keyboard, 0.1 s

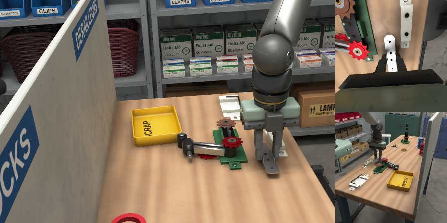R 185 502 762, 0 100 0, 100 0 4, 25. Camera 529, -3 46 89, 100 6 0

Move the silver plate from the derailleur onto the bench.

> f4 x9
